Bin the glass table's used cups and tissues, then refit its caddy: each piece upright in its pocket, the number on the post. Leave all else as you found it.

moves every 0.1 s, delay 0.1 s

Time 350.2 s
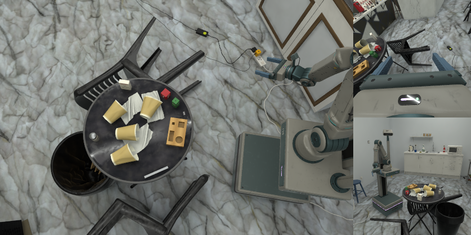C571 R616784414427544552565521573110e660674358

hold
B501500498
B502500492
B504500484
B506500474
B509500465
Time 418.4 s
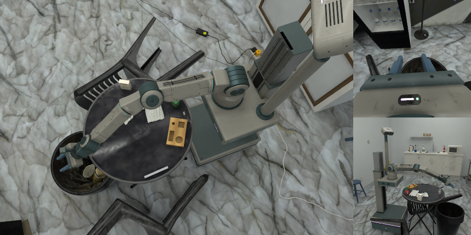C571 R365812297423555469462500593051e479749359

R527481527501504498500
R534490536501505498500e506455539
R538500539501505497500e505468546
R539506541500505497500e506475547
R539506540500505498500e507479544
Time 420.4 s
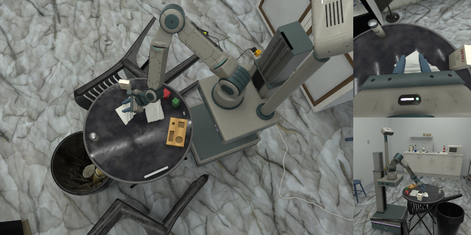C571 R439817372426567496495500600036e503708424

R509531510
R502524502
R500514500
R500505500
hold
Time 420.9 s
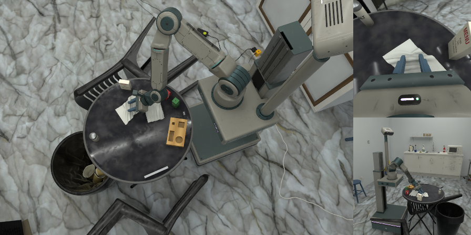C571 R443829376426568498497500600036e500720430

hold
hold
R500502500
R500507500
R500511500
R500510500
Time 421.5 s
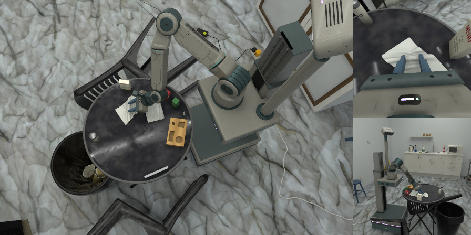C571 R443831376427568498497500600036e499721430

R500506500500501500500
R501505500
R501504500
R501503500
R500502500500500498490
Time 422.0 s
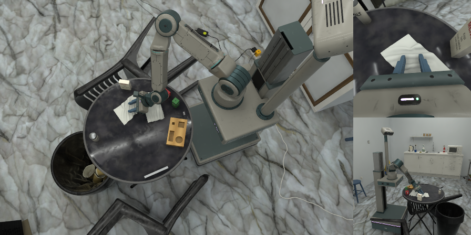C571 R443832376426567498498500600035e498724430

R500502500501500498490
R500502500501500499490
R500502500500500499490
R500502500500500499492
R500501501500500499492
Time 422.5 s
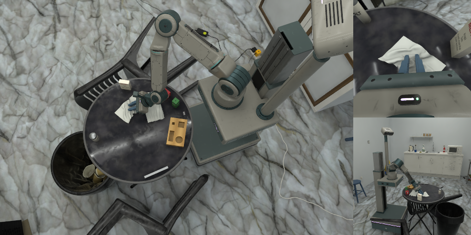C571 R443832376427568498497500600007e498723430

hold
R500502500500500500495
R500502500
hold
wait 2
R500491500
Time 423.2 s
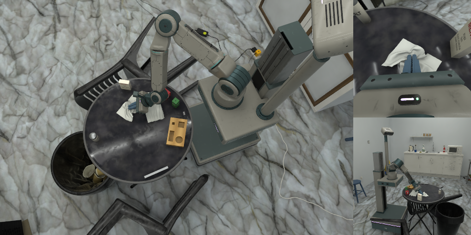C571 R443832376426568498497499600002e498723430

R500477500
R499459499
R497448497500499500500
R490444490500498501500
R484446482499497501500
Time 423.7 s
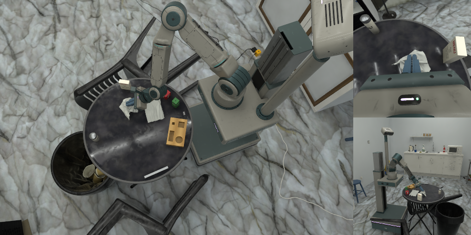C571 R442815376427568498497499600002e505709427

R478450476499496502500
R474454472499495502500
R469462467500495502500
R464470463500496502500
R461478460499496502500
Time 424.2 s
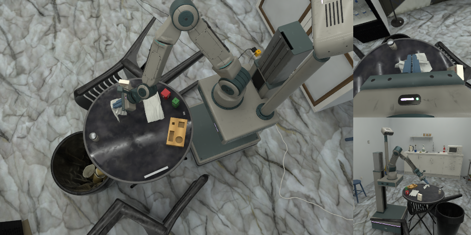C571 R429792362425566492490500599002e513691414

R460483460499496502500
R460485459499496502500
R460485458500496502500
R461485458500496502500
R460486459499496502500
